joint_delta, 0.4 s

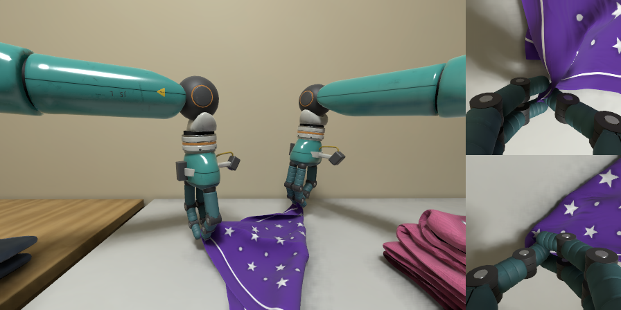R joints 95 41 -58 56 80 -88 -93, 655 -163 64, 5 10 -99, -60 80 5, 0, tips 0 -3 144, 12 2 145, -12 2 146. L joints 97 41 -70 87 -99 86 -80, 539 54 46, 5 -2 -100, -83 -55 -3, 0, tips 0 8 144, 12 -3 147, -12 -2 146. Torso joints 423. Base. Head 0 6. Camera 194 0 220, 99 0 -10, 0 -100 0

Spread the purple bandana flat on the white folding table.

R495525524548505490648500t500525483i500480488m500477486 L514528522525523507469500t500473483i500524486m500521487 B500500500
